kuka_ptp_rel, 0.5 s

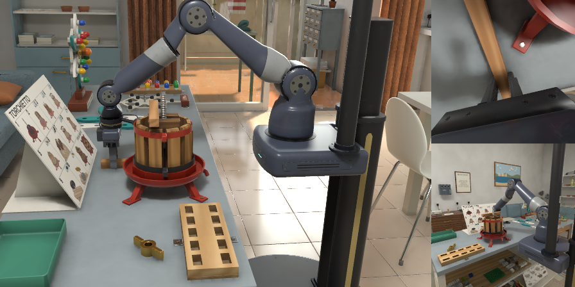R joints 0 63 64 0 53 0, 622 1 15, 0 -1 -100, 0 100 -1, 24. Torso joints 517. Base. Camera 493 1378 587, -13 -93 -35, -99 13 2

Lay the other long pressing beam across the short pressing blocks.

PTP_REL {A1 -1.17, A2 -9.13, A3 1.75, A4 0.02, A5 7.20, A6 -5.58}
GRIP(0.0)
